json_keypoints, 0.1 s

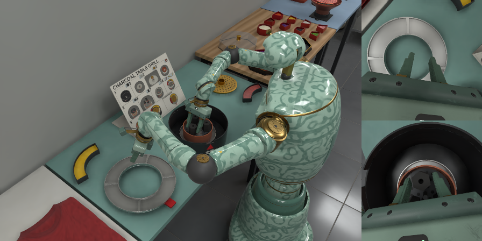R 451 99 83, 9 36 -93, 97 -22 1, 49. L 574 411 140, 36 12 -92, 34 -94 1, 34. Base. Camera 18 1128 1130, 32 -67 -67, -90 -44 0
{"right": {"points": [440.6, 55.9, 194.7, 417.5, 106.6, 82.9, 484.7, 91.2, 83.3]}, "left": {"points": [531.0, 396.8, 251.4, 583.4, 385.7, 140.7, 565.1, 436.8, 140.2]}, "base": [0.0, 0.0, 0.000]}

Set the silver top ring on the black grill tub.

{"right": {"points": [440.3, 55.7, 204.1, 417.2, 106.3, 92.4, 484.3, 91.0, 92.8]}, "left": {"points": [525.2, 388.0, 243.8, 577.1, 375.0, 133.0, 560.7, 426.7, 132.5]}, "base": [0.1, -0.1, 0.000]}
